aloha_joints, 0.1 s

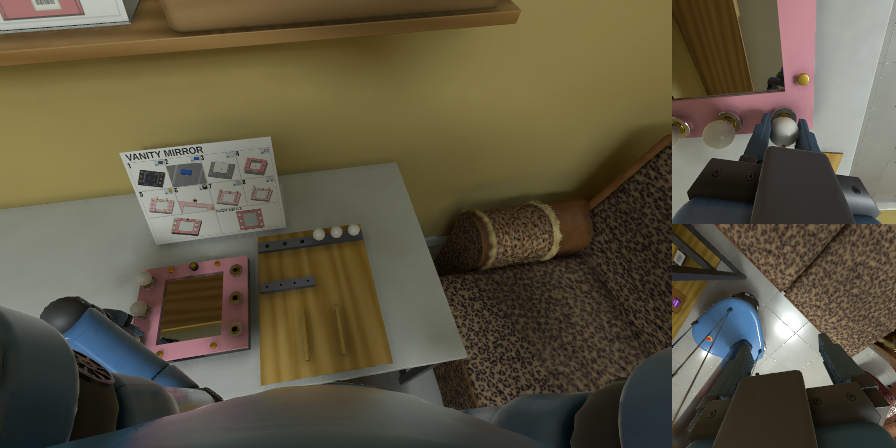R joints 99 -8 117 0 -109 -76, 32 -511 117, 0 0 -100, -40 -92 0, 94. L joints 61 -2 103 0 -101 -156, 246 518 75, 0 0 -100, -100 8 0, 36. Torso joints 772. Base. Camera 100 3 884, 54 3 -84, 5 -100 0
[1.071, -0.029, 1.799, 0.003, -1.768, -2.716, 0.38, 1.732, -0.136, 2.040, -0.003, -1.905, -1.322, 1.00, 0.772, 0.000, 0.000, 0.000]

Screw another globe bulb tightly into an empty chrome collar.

[1.069, -0.028, 1.797, 0.002, -1.768, -2.918, 0.50, 1.731, -0.136, 2.040, -0.003, -1.905, -1.321, 1.00, 0.772, 0.000, 0.000, 0.000]
